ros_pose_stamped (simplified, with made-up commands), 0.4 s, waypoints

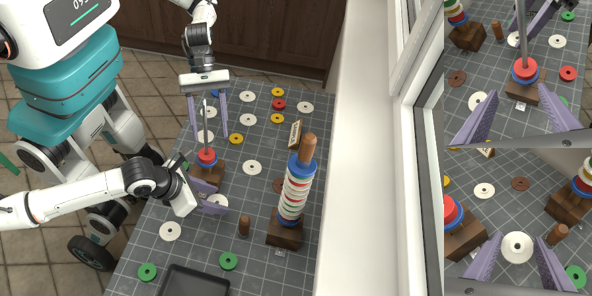R 546 -136 79, 42 49 -77, 76 -65 0, 54. L 455 16 127, 37 -53 -77, -82 -57 0, 68. Base. Camera 763 -587 870, -27 59 -76, 91 42 0
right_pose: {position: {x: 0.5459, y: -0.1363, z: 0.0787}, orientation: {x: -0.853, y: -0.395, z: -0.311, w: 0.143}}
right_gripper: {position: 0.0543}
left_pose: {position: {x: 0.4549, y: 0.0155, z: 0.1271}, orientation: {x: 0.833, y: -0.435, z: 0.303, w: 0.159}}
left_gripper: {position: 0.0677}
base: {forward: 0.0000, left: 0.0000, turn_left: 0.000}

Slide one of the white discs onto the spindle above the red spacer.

right_pose: {position: {x: 0.5223, y: -0.1187, z: 0.2355}, orientation: {x: -0.849, y: -0.403, z: -0.311, w: 0.145}}
right_gripper: {position: 0.0444}
left_pose: {position: {x: 0.4824, y: 0.1739, z: 0.0968}, orientation: {x: 0.840, y: -0.421, z: 0.306, w: 0.154}}
